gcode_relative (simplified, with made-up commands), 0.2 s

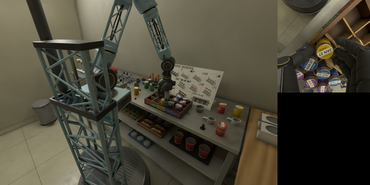R 361 -286 882, 7 6 -100, 86 51 9, 57, tips 0 -40 176, 30 38 178, 0 40 178, -30 38 178. Base. Camera -435 -510 1367, 78 43 -46, 47 -88 -3

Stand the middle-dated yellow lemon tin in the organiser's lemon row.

G91 G1 X0.8 Y1.0 Z-0.2 A0.0 B0.0 C0.0 S56.1
